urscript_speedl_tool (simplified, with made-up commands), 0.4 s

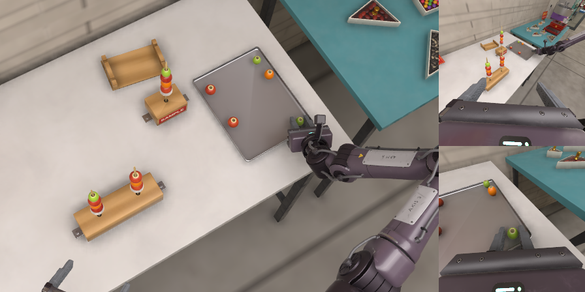R 364 1562 720, -12 58 80, 99 0 15, 29. L -127 1231 217, 35 55 76, 93 -8 -36, 110. Base. Camera 2405, 8 92 38, 100 -9 0

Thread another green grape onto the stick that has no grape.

right: speedl(in_tool([0.000, -0.002, -0.002, -0.02, -0.01, 0.01]), a=5)
right: rq_move(199)
left: speedl(in_tool([0.000, 0.000, 0.000, 0.00, 0.00, 0.00]), a=5)
left: rq_move(0)
set_base([0.000, 0.000, 0.000])
